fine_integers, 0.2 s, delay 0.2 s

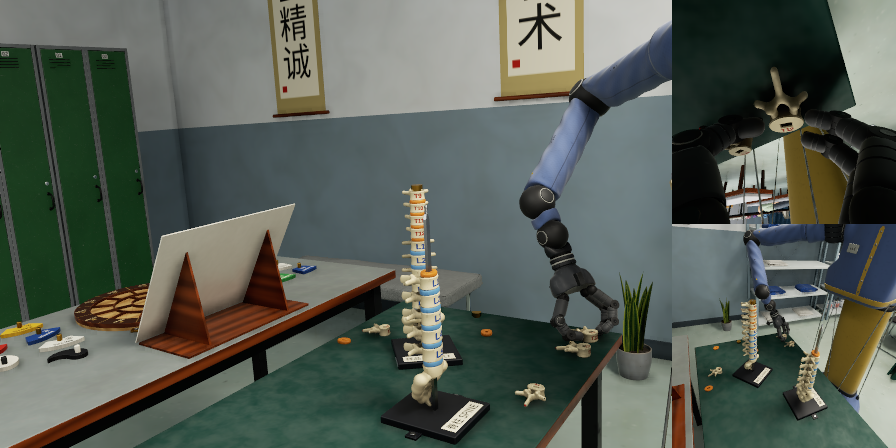R 316 -301 14, -36 30 -88, -79 -60 11, 45, tips 0 -35 159, 15 33 161, -15 32 160. Base. Camera 304 1236 596, 39 -90 -18, -92 -38 -7
31570,-30114,1429,-26201,13460,7140,4498,0,-3458,15896,1517,3335,16072,-1517,3245,16019,0,0,0

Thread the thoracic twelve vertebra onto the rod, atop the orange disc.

31562,-30118,1352,-26205,13463,7132,2643,0,-2458,15896,1517,2135,16072,-1517,2145,16019,1,-1,2
